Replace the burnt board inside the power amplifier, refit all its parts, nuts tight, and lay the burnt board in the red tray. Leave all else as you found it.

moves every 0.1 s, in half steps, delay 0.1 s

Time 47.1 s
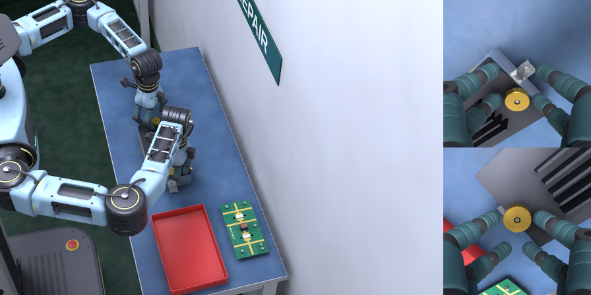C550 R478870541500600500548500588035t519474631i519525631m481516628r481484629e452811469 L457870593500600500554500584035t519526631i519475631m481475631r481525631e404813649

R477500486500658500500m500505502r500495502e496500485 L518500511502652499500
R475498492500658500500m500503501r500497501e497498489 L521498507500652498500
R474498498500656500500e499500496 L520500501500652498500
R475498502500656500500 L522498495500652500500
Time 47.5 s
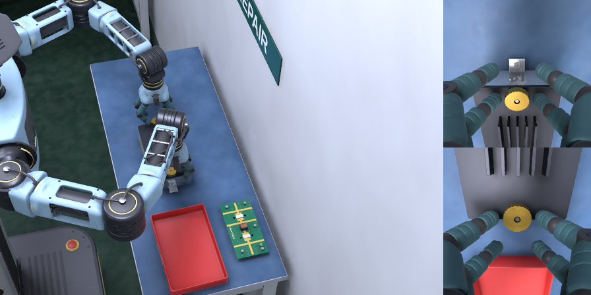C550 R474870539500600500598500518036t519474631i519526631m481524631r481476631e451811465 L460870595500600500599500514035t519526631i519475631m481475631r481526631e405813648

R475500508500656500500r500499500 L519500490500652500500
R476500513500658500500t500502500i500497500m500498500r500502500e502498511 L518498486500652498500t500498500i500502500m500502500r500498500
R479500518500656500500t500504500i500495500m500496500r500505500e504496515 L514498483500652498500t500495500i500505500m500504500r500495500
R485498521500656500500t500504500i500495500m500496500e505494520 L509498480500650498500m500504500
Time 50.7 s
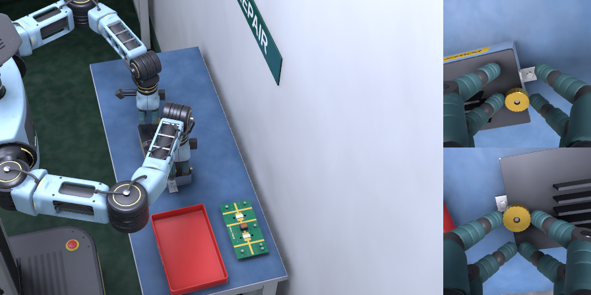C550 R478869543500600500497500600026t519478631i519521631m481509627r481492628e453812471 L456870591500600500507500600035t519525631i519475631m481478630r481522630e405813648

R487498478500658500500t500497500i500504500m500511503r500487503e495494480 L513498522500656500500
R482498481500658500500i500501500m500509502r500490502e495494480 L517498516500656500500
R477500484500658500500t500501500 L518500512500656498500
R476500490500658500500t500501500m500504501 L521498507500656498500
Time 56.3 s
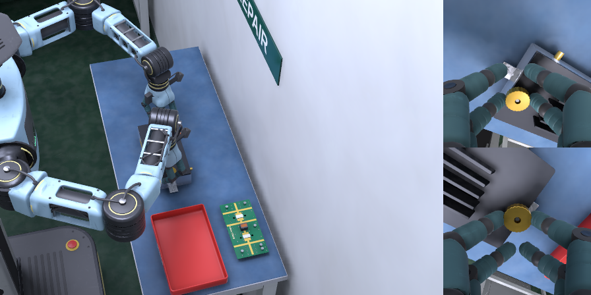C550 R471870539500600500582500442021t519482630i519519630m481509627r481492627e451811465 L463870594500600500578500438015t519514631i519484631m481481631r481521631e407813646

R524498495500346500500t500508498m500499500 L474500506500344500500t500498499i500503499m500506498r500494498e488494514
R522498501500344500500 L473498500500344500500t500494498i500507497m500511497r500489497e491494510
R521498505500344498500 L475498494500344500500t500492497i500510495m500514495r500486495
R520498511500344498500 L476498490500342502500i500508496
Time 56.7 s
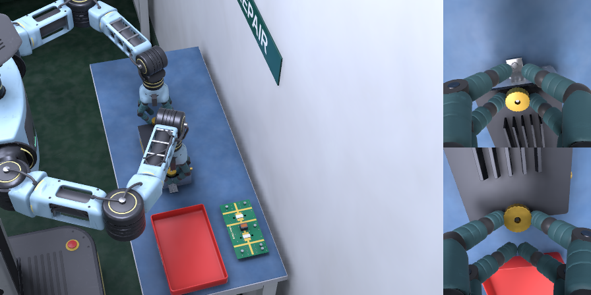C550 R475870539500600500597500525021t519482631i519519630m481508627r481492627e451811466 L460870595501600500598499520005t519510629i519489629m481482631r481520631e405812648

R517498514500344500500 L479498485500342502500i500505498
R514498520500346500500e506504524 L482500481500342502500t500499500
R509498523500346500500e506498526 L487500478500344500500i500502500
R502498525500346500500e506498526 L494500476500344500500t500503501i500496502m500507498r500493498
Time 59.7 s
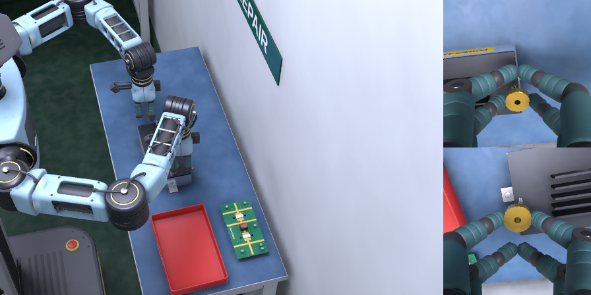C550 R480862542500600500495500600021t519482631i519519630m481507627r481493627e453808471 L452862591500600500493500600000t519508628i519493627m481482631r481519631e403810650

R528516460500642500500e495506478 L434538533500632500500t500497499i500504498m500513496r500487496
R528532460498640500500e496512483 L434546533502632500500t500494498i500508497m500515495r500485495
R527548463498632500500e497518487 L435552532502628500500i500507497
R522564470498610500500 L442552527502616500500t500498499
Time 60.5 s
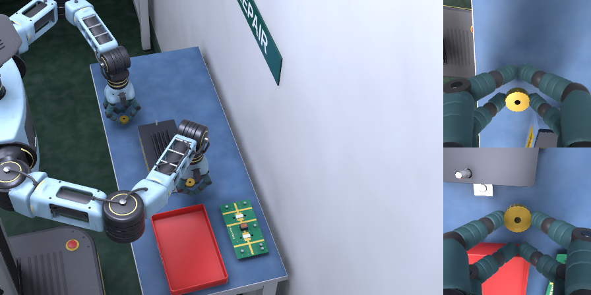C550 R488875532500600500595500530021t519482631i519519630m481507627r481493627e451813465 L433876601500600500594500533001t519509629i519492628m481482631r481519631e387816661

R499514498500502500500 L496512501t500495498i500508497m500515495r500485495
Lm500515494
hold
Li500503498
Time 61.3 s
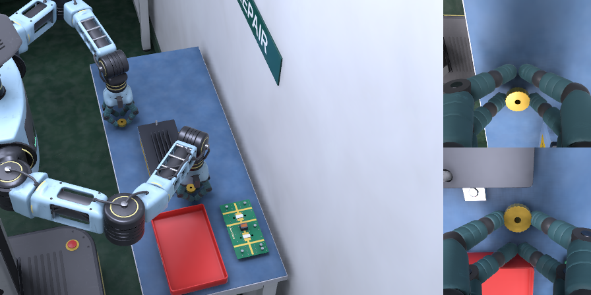C550 R489879531500600500596500527021t519482631i519519630m481507627r481493627e451815465 L432879601500600500596500527004t519510630i519490629m481482631r481520631e386817662

L500498498t500494497i500508496m500515494r500485494
Lt500495498
hold
Lt500501501i500499501m500510497r500490497
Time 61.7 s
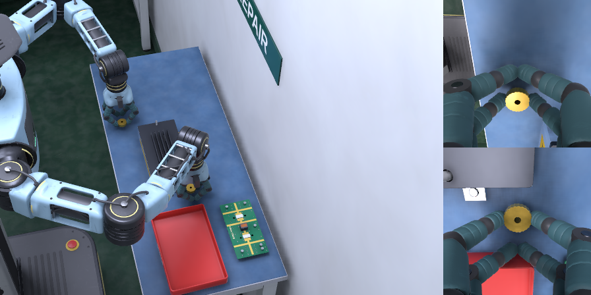C550 R489879531500600500596500527021t519482631i519519630m481507627r481493627e451815465 L433879601500600500596500527000t519507628i519494627m481482631r481519631e386817662

Lt500505502i500493503m500504499r500496499
hold
R496500501 L498500500t500500499i500501500m500510497r500490497
L496502499500502500500t500495498i500508497m500515495r500485495
R495506503502500499500 L496506499i500508496m500515494
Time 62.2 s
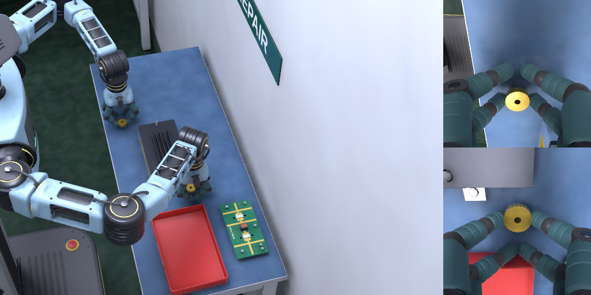C550 R489879531500600500596500527021t519482631i519519630m481507627r481493627e451815465 L433879601500600500596500527006t519511629i519489629m481481631r481520631e386817662

R496512501 L498512500
R498516500 L498514500t500501500i500499500m500511496r500489496
R498514500 L498514500t500505502i500493503m500504499r500496499
R498510500t500505499i500493498r500501500 L498510500t500506502i500492503m500503499r500497499
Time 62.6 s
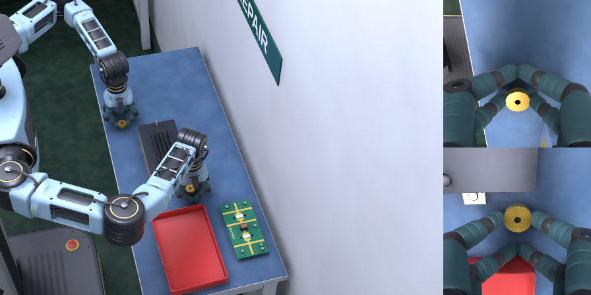C550 R488881532500600501596499527021t519482631i519519630m481507627r481493627e451815465 L433881601500600500596500526000t519508628i519494627m481482631r481519631e386817662

R498506500t500501500i500501500m500501500r500501500 L498506500t500509502i500489502m500499499r500500499
Rt500498500i500502500m500502500r500498500 L498504500t500512502i500487502m500495500r500504500
Rt500496500i500504500m500504500r500495500 Lt500512501i500488501m500494500r500505500
Rt500493500i500506500m500511502r500489502 L498500500i500492501m500494500r500505500
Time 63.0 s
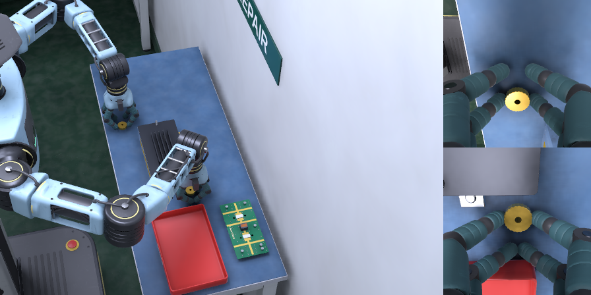C550 R488883532500600501596500527023t519482631i519521631m481508627r481493627e451816465 L433882601500600500596500526015t519515630i519484630m481480631r481521631e386818662

Ri500506500m500513503r500487503 Lr500503500
Ri500502500m500512503r500488503 Lm500498500
Rm500508502r500491502
hold
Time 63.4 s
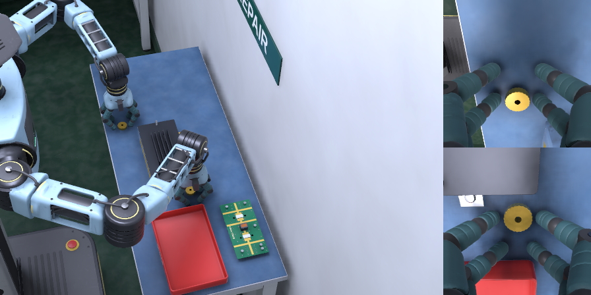C550 R488883532500600501596499527036t519475631i519527631m481520630r481481629e451816465 L433883601500600500596500526034t519526631i519475631m481474631r481526631e386818662

Rm500503501r500497501
Rr500498501
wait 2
R498490500 L498490500
R498478500 L499478498
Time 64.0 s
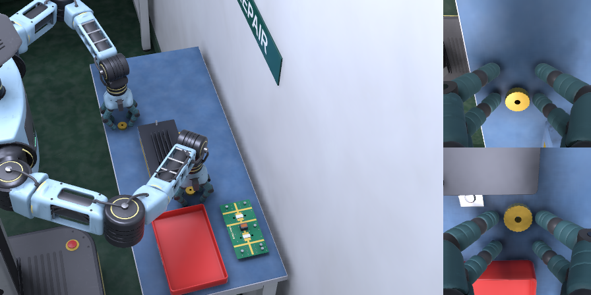C550 R488883532500600501596499527036t519474631i519526631m481525631r481475631e451816465 L433883601500600500596500526035t519526631i519475631m481474631r481526631e386818662

R496454499498496500500 L503454495
R493434496496486499500t500504500i500496500m500497500r500503500 L509434488t500506500i500494500m500494500r500506500
R483418492492462498500t500504499i500494499m500494499r500507499 L528422470t500513500i500486500m500487500r500513500
R472414489487436495500t500503500i500497500m500497500r500503500e496458491 L549420452t500512500
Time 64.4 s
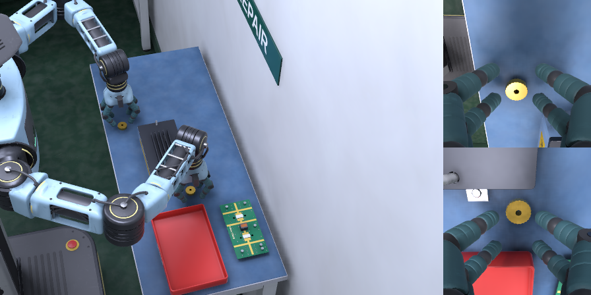C550 R488877532501600500596499529034t519475631i519525631m481525631r481475631e451814464 L433877601500600500596500526037t519527631i519474631m481473631r481527631e387816661

R463422485484412490500t500505499i500492498m500492498r500508498e495458488 L568430432
R457436481481396485500t500499500i500501500m500500501r500501500e491464479 L579442418r500504500
R454452477482384481500t500499501i500501501m500502501r500498501e484472465 L586458410
R450462476484378480500e478478454 L589468406
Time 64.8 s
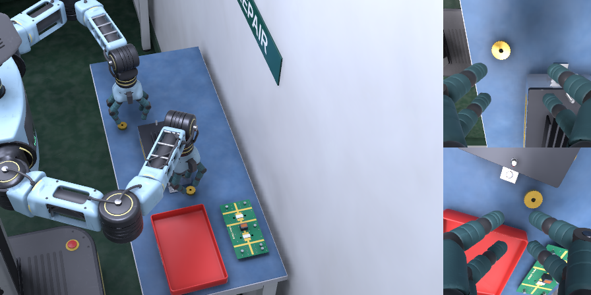C550 R483864530507600494575499566023t519480630i519519630m481518630r481481630e450807462 L443865591500600500596500526061t519538631i519462631m481462631r481538631e399811654

R448472475487376476500m500502500 L591482405
R448482475492380475500r500499500 L590490407
R454494479495390478500 L580502416
R462504480498408481500 L566510432
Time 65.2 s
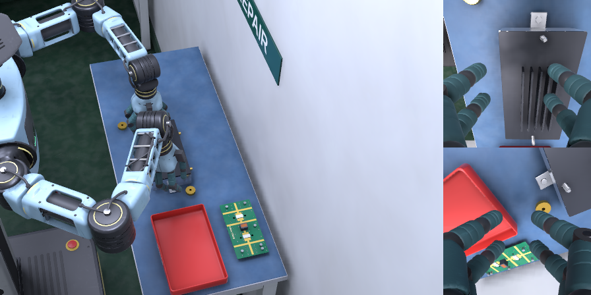C550 R476859526524597497516499599028t519478632i519522631m481522631r481478631e445805453 L458861576499600500596501526061t519539631i519461631m481462631r481539631e413809638

R474514490499438487500 L544520455
R485518494 L522524478
R492516500 L508520494
R496508501500496500500
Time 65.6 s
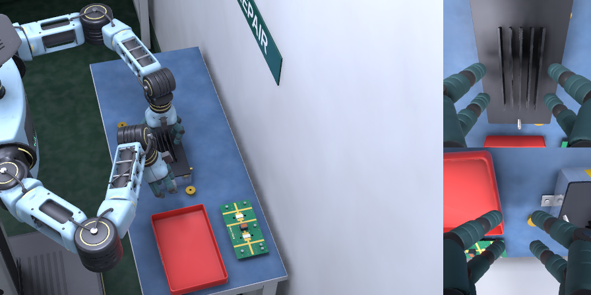C550 R471860523532595508475500597028t519478632i519522631m481522631r481478631e440807444 L466863566499600500596501526062t519539631i519461631m481462631r481539631e419810627

hold
hold
R498500501
hold
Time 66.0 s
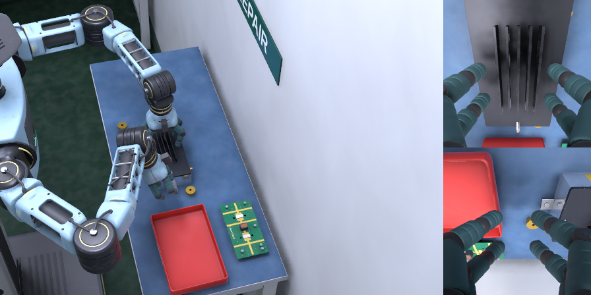C550 R471862523531595509473500596028t519478632i519522631m481522631r481478631e440808443 L467865566500600500596500526062t519539631i519461631m481462631r481539631e419811627

hold
hold
R499498504 L497500503
hold
hold
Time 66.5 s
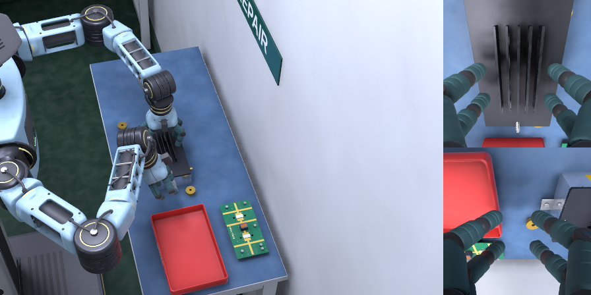C550 R471862524531595509473500596028t519478632i519522631m481522631r481478631e440808444 L467865566500600500596500526062t519539631i519461631m481462631r481539631e419811627

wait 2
L498500501
L500504502
L500514502
L500524502
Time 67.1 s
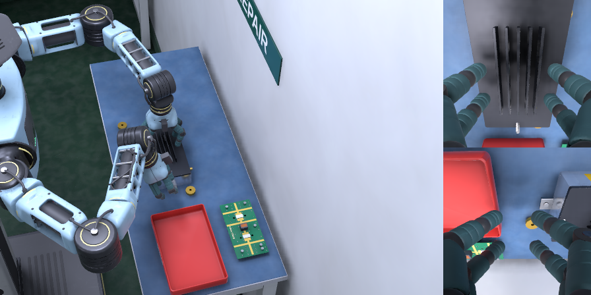C550 R471862524531595509473500596028t519478632i519522631m481522631r481478631e440808444 L467865567500600500596500526062t519539631i519461631m481462631r481539631e419811627

L498528501
L498524501t500494500i500506500m500506500r500494500
L498516501t500498500i500503500m500503500r500498500
L498510501t500493499i500511499m500511499r500489499
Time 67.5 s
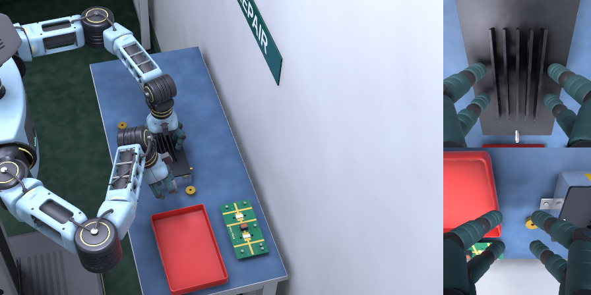C550 R471862524531595509473500596028t519478632i519522631m481522631r481478631e440808444 L467869567500600500596500526059t519538631i519462631m481462631r481538631e419813627

Lt500495500i500505500m500505500r500495500
Lt500495500i500505500m500505500r500495500
Lt500498500i500504500m500504500r500496500
Lt500492498i500514497m500514497r500486497
Lt500486497i500523494m500523494r500476494
Lt500484496i500526492m500526492r500473492
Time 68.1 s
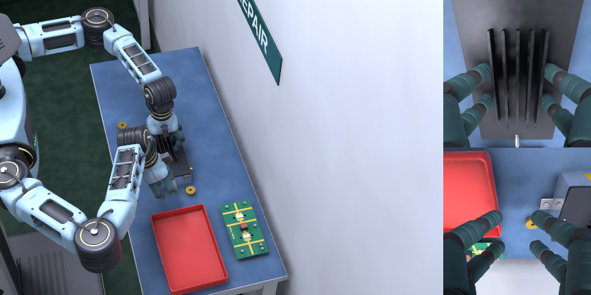C550 R471862524531595509473500596028t519478632i519522631m481522631r481478631e440808444 L467871567500600500596500526047t519532631i519469631m481469631r481532631e419814627

R497498503 L498492501i500525493m500525493
R498500510 L498482501
R497500522 L498462501
R497500538 L498438501r500475493
R496500559e534490554 L507432514
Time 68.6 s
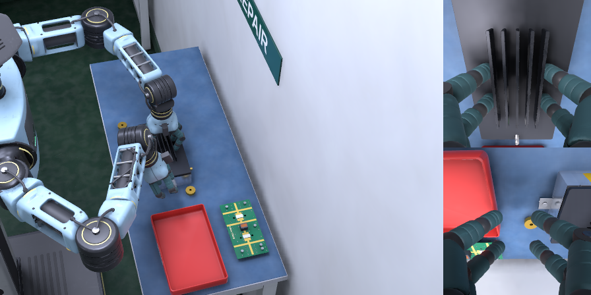C550 R471862525531595509473500596028t519478632i519522631m481522631r481478631e441808445 L467869567500600500596500526045t519531630i519469631m481470631r481531631e419813627

R496500577 L520446538
R496502592 L539470569
R495504604 L555492596
R495506608 L567508613
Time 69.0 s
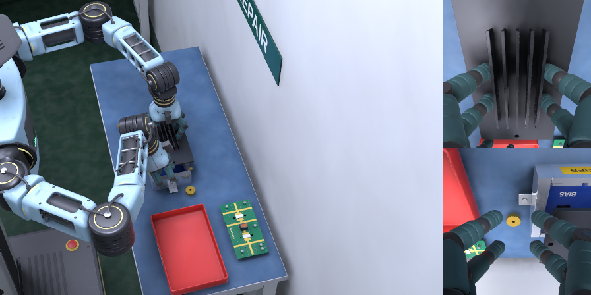C550 R471862536531595509473500596028t519478632i519522631m481522631r481478631e447806455 L470860572500600500596500526045t519531630i519469631m481470631r481531631e418809628

R494506612 L571520622
R495508608e524498605 L573532625
R495508604 L571542622
R497512590 L564554610
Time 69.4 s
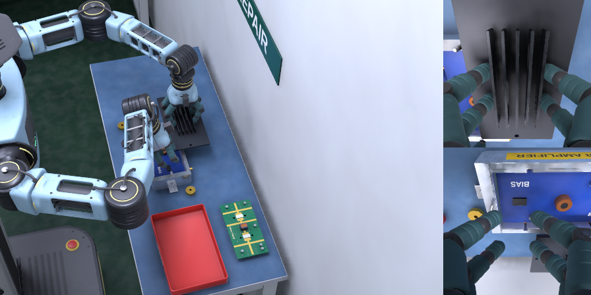C550 R471863554531595508473500596027t519478632i519522631m481522631r481478631e453806473 L482863590499600499597501526045t519531630i519469631m481469631r481531631e417811631

R497518571 L552564591
R496522549 L536564564
R496522526 L520554536
R498516510 L506538516
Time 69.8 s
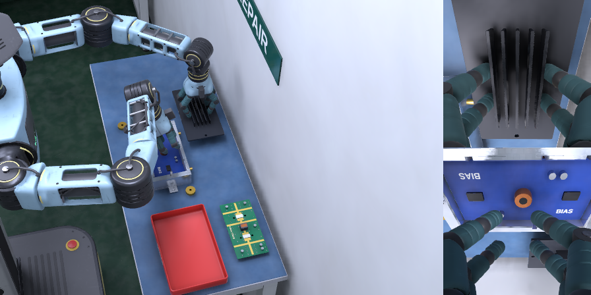C550 R471866567531595508473500596027t519478632i519522631m481522631r481478631e454807486 L492873606499600499596501526045t519531630i519469631m481469631r481531631e418815629

hold
L498506500
hold
hold
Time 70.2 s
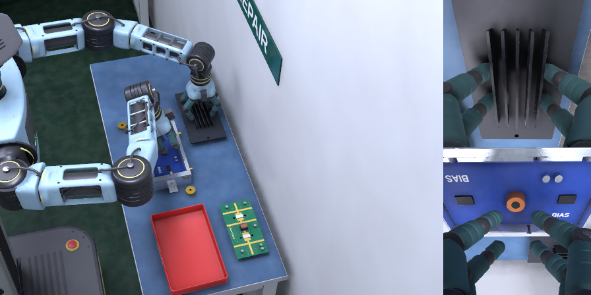C550 R471868568531595509473500596027t519478632i519522631m481522631r481478631e455808487 L493878608500600500596500526045t519531630i519469631m481469631r481531631e418817628

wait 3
R497498497 L497494497
R497498495 L495494495
hold
hold
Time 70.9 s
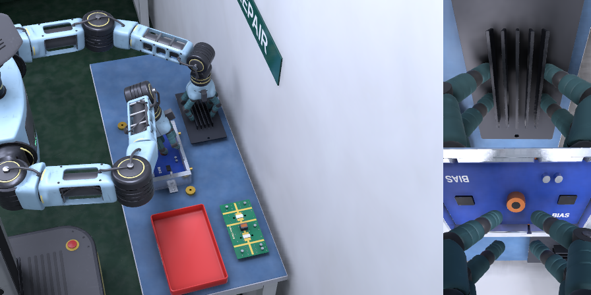C550 R471868568531595509473500596027t519478632i519522631m481522631r481478631e455808487 L493878608500600500596500526045t519531630i519469631m481469631r481531631e419817628

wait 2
R498500500 L498498500
R499504498 L500500500502498500500
R497514497 L500506498
R497524497 L499512498
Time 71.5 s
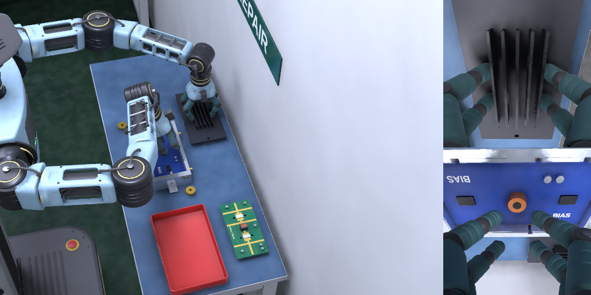C550 R471869568531595509473500596027t519478632i519522631m481522631r481478631e455808487 L493878608500600500596500526045t519531630i519469631m481469631r481531631e419817627

R496528499 L498512500500500500500
R498524500t500502500i500499500m500499500r500501500 L498512500t500489498i500519495m500520495r500481495
R498516500 L498508500t500496500i500507499m500507499r500493499
R498508500500498500500 L496504499t500501500i500499500m500499500r500501500
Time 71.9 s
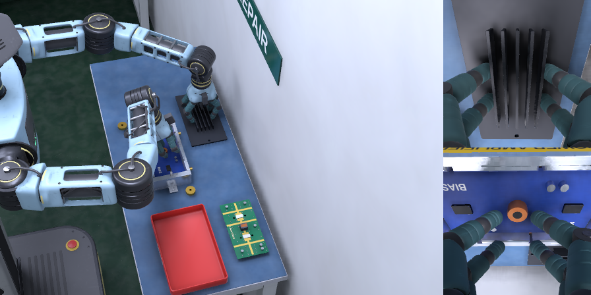C550 R471873568531595509473500596027t519478632i519522631m481522631r481478631e455810487 L493881608500600500596500527045t519531630i519469631m481469631r481531631e419818626

R498504500 Lt500503500i500497500m500497500r500503500
Lt500505500i500495500m500495500r500505500
Rt499500499 Lt500506500i500494500m500493500r500506500
Lt500504500m500495500r500504500
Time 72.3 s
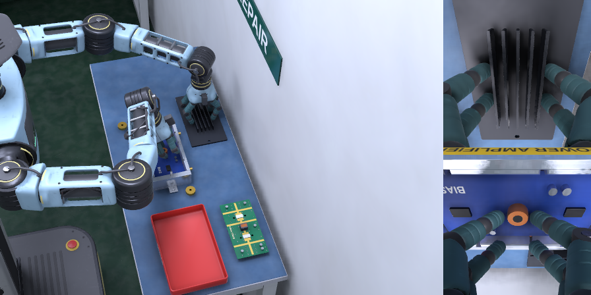C550 R471874568531595509472500596025t519480631i519521631m481521631r481479631e455811487 L493881608500600500596500527052t519534631i519466631m481467631r481534631e419819626

hold
Li500499500
Rt500504500i500496500m500495500r500505500
R499500498500502500500t501509500
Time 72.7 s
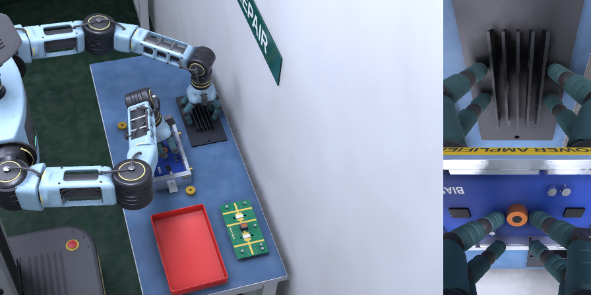C550 R471874568531595509472500596024t518480631i519520631m481521631r481479631e455811487 L493881608500600500596500527060t519538631i519462631m481462631r481538631e419819626

Rt501504500i500496500m500495500r500505500
Rt500498500i500499500m500495500r500505500
Ri500501500m500495500r500505500
Rt500503499i500497499m500498499r500502499
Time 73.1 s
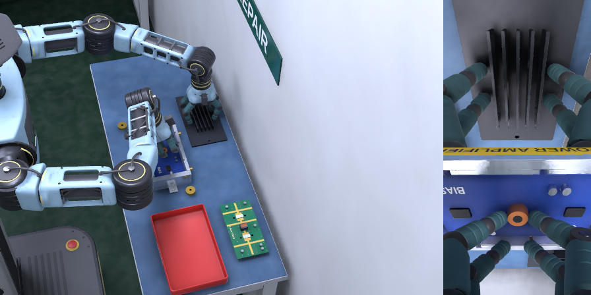C550 R471874568531595509473500596020t518482631i519518631m481515631r481485631e455811487 L493881608500600500596500527060t519538631i519462631m481462631r481538631e419819626

Rt500507498i500492497m500495497r500506497
Ri500491497m500495497r500506497
R498494500 L498494500
R498484500t500505499i500492498r500502499 L498488500
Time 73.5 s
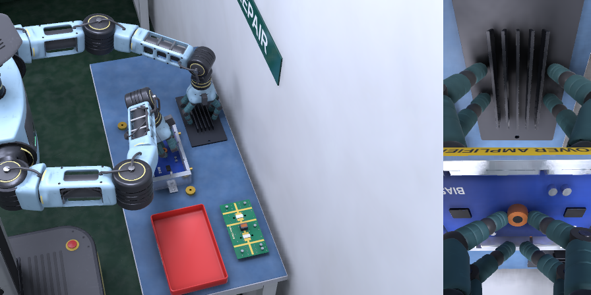C550 R471874568531595509473500596017t518484630i519517630m481509628r481491629e455811487 L493881608500600500596500527060t519538631i519462631m481462631r481538631e419819626

R498464500t500504499i500493498m500500501r500499500 L496472499
R498440500t500503499i500495499m500503501r500497501 L496454499
R503424497 L491440494500508500500t500488500i500512500m500512500r500488500
R514422495m500502501e498464493 L482434488500522500500
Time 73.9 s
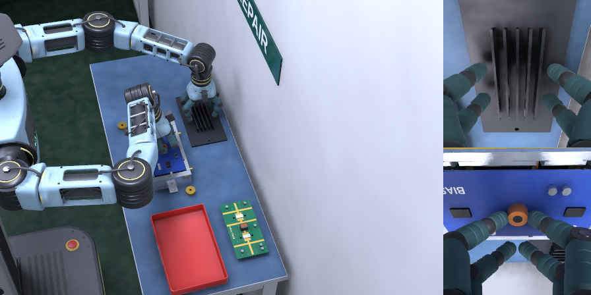C550 R471868568531595509473500596017t518484631i519518631m481510629r481491629e455809487 L493877608500600500596500527059t519538631i519462631m481462631r481538631e419817627

R538442489e498474491 L466440471500544500500t500488500i500512500m500512500r500488500
R569468480t500504499i500493498m500499500r500501500e499488487 L449448455500570500500t500488500i500512500m500512500r500488500
R597500472m500498499e500504484 L436464443500592500500t500489500i500512500m500512500r500488500
R615524466t500505499i500491497m500497499r500502499 L425476435500608502500t500489500i500512500m500512500r500488500
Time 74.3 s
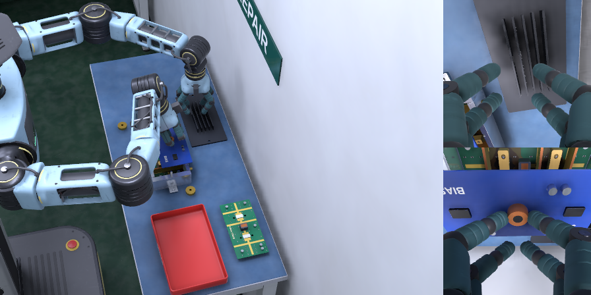C550 R478859566531595509473500596017t518484631i519518631m481511629r481490629e454805485 L488867603501600501600499501028t519521631i519477631m481477631r481523631e417813631

R622544464r500503499 L420488431500616502500t500499500i500502500m500502500r500498500
R622558464 L418496429500618502500t500496499i500507498m500507498r500493498
R613564466 L418504429500618502500t500499500i500502500m500502500r500498500
R600566471 L422510432500614502500t500495499i500507498m500507498r500493498
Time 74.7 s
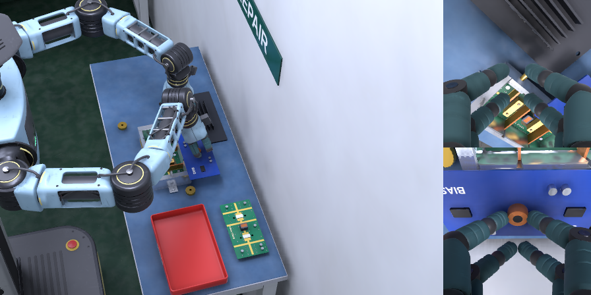C550 R498866560530595509473500596017t518484631i519517631m481508629r481493628e455808483 L476865592501600501581500441013t519514630i519486630m481486630r481514631e414812637

R574558477 L429516437500604502500t500497501i500503501m500503501r500497501
R543548486 L439522446500586502500t500499499i500502499m500502499r500497499e500504502
R518534492 L456524461498562501500t500496499i500506498m500506498r500493498
L473524477498536501500t500499500i500501500m500501500r500498500
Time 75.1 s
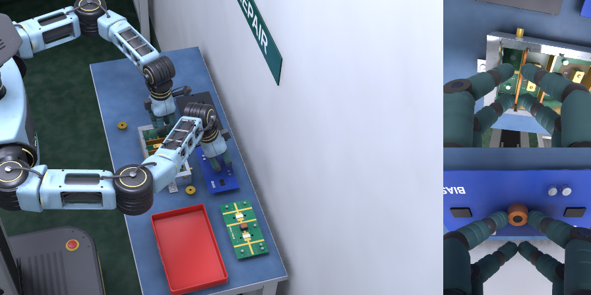C550 R510876557530595509473500596017t518484631i519517631m481508629r481493628e455814485 L465868582501600501537500407006t519511630i519490630m481490630r481510630e413813639

R498508500 L486520490t500496499i500505498m500505498r500495498
Lt500502501i500496502m500497502r500503502
L498506500t500499500i500502500m500502500r500498500
Lt500502502i500497502m500498502r500503502
